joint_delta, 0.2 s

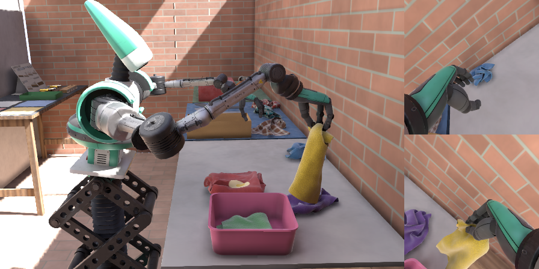R joints 89 54 -51 76 72 -67 4, 676 -344 313, 25 5 -97, 95 20 25, 2, tips 14 35 125, 22 52 126, 1 53 127, -12 45 120, -27 49 109. L joints 71 80 -58 106 71 -46 26, 581 351 187, 24 -10 -97, -96 9 -25, 50, tips 15 -14 124, 21 -80 125, 4 -80 125, -12 -80 121, -28 -82 110. Torso joints 223. Base. Camera 349 -1437 600, 0 96 -27, 100 0 -2

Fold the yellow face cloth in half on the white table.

R537486514517498464513498t506540480i496476488m504486493r500498499l500500500 L491529502527498514533501t500500500i500500500m500500500r500500500l500500500 B500500500
